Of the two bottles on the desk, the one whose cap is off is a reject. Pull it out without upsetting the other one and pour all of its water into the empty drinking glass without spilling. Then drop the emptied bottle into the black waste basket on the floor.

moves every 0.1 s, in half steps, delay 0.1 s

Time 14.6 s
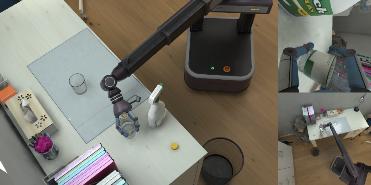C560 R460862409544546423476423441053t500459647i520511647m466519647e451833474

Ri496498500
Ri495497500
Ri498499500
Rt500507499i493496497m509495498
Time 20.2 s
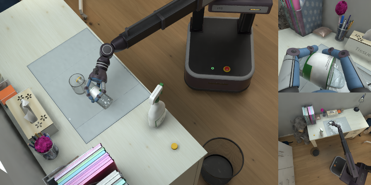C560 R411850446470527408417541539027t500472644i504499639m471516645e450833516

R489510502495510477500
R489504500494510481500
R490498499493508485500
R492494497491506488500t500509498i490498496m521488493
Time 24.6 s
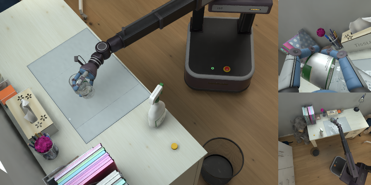C560 R396833450453500412468593517024t500476644i501497640m471516645e446833517

hold
hold
hold
hold
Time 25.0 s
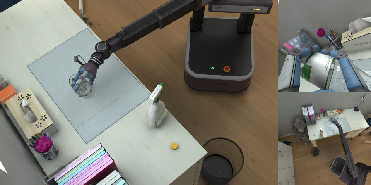C560 R396833450453500412468593517024t500476644i501497640m471516645e446833518

hold
hold
hold
hold
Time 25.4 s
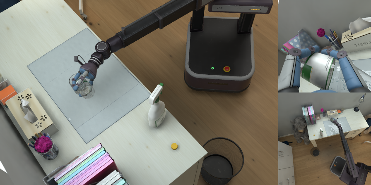C560 R396833450453500412468593517024t500476644i501497640m471516645e446833518

hold
hold
hold
hold
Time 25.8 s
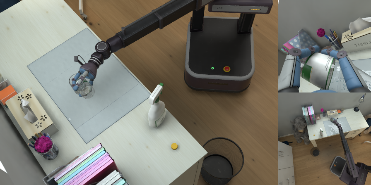C560 R396833450453500412468593517024t500476644i501497640m471516645e446833518

hold
R506508496504498506500
R513512492509496510500
R527518489517490519500
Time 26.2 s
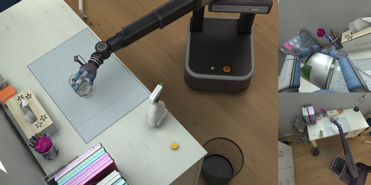C560 R396833450453500412467593517024t500476644i501497640m471516645e446833518

R537522486522488527500
R548526485527484533500
R553528487530484536500
R558526491529482538500
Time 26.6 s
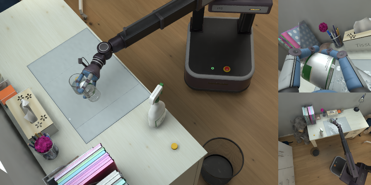C560 R402836447459504409454585525024t500476644i501497640m471516645e448834517

R561524494527482537500
R566522498525480537500
R570522501525480538500
R574520507522480540500
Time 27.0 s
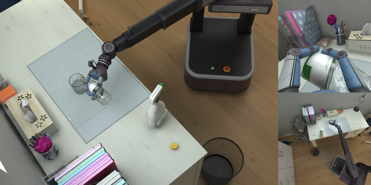C560 R413840446467510406433568531024t500476644i501497640m471516645e454834518

R579520511522480540500
R584520515522480540500t500506499i492499497m521489494
R589522517520480539500t500503500i495501499m518491496
R594524521520478539500
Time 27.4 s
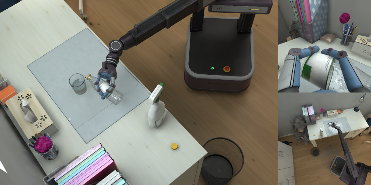C560 R426843448475515405416546530025t500475644i501497640m471516645e462834521

R599524525521476537500t500504499
R602526530520476539500
R606526531518476538500
R608528532516476538500t500505498i493500497
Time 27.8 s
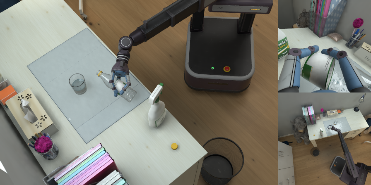C560 R444846452483522404405522522026t500474645i502497641m470516646e474833526

R610530531516474538500
R614528532514474539500
R617528529514474539500
R617530525514474539500
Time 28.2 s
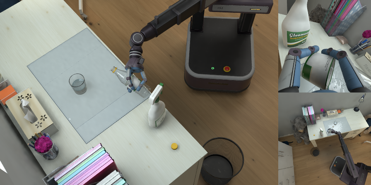C560 R463850458491528404400497509026t500475644i502497641m470516646e487833532

R615532518513476541500
R614532509513476541500
R613532498515478541500
R615532486515478541500
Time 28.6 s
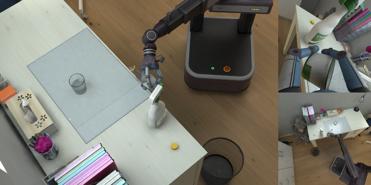C560 R483854462497533406404473493026t500475644i502497641m470516646e503834536

R619532475515480541500
R623532459514480537500
R623530446513482534500
R622528433513484528500
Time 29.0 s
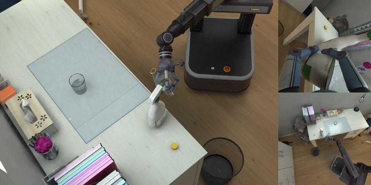C560 R504858459499541409415452479026t500475644i502497641m470516646e520834533

R620526426512486526500
R617524421512488521500
R617522416510490519500
R613520415510492514500
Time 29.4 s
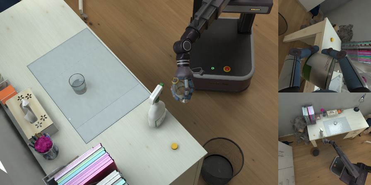C560 R525862447500547412426441469026t500475644i502497641m470516646e538834522

R614520413508492513500
R612518412509492512500
R612518412509492512500t500506499m521489494
R612518412509492512500t500508498i491498496m523488493
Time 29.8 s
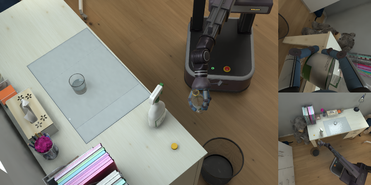C560 R544865433500551414433436462026t500475644i502497641m470516646e554834508

R612516412509494512500t500509497i489497494m524487491
R612516412507494511500t500510496i488497493m525487491
R611514414507494511500
R602514422506494508500
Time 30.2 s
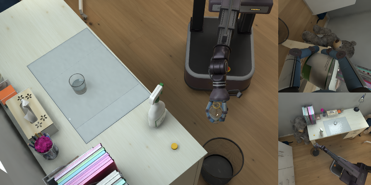C560 R564867418499555417439434457025t500475644i501496641m471516645e570834493

R587512433506496508500
R562510450504496506500
R542508466
R521506482
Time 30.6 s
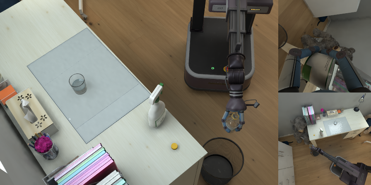C560 R580869407498557418444432454025t500476644i501496640m471516645e583834481

hold
R499506497502500501500
hold
hold
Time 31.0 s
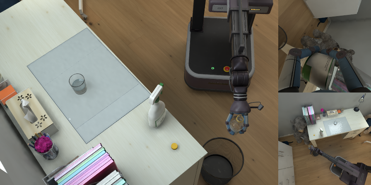C560 R583869405498558418444432453025t500476644i501496640m471516645e586834479

R498504499
Ri489499494
R498508499
R498516499e504512501
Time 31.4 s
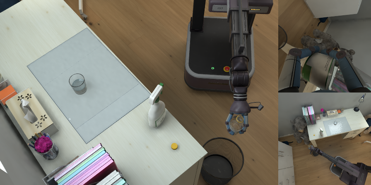C560 R583869405498558419445432453025t500476644i501496640m471516645e586834479

R498526499e504522501
R498536499e504532501
R499542497e504540501
R499550497e504544501
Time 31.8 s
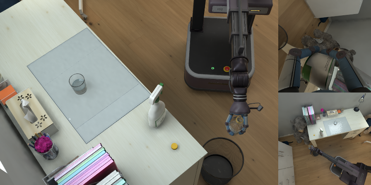C560 R583872405498558419445432452025t500476644i501496640m471516645e586837479

R499558497e504550499
R498566499e503554499
R498572499e503556497
R498574499e503556497
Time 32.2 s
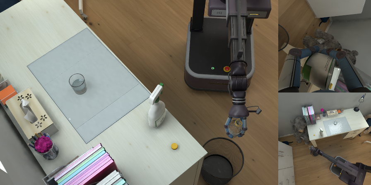C560 R583880405498558419445432452025t500476644i501496640m471516645e586845479

R498572499e503556497
R498570499t500504499i493503498m519489495e503556499
R498566499m518490495e504556501
R498568499t500504499e502556501
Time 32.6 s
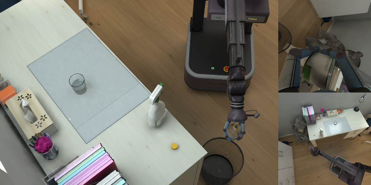C560 R583891405498560420445433451025t500476644i501497641m471516645e586855478

R498568499e504556501
R498568499e503556499
R498568499e503556499
R498568499e503556499
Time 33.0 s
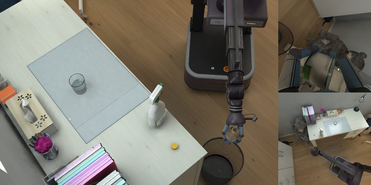C560 R583901405498560420445433451025t500475644i501497641m470516646e586865479

R499568497e503556499
R499568497t500506498i492501496m520490494e503556499
R498566499t500505498i493502497e504556501
R498566499t500505499m519490495e504556501
